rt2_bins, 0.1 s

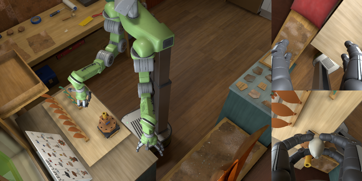R 459 68 258, 0 -1 -100, -64 -77 1, 11, tips 18 -14 129, 18 13 129, -18 13 129, -18 -13 129. L 237 535 189, 8 19 -98, 77 -64 -5, 126, tips 18 74 147, 18 -74 147, -18 -74 147, -18 74 147. Base. Camera 502 1039 1540, -23 -56 -80, -88 46 -6

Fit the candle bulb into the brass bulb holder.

0 119 145 130 128 128 142 255 128 128 128 128 128 128 128 128 128 128 128 128 128 128 128 128 128 128 0 128 128 128 128 128 128 128 128 128 128 128 128 128 128 128
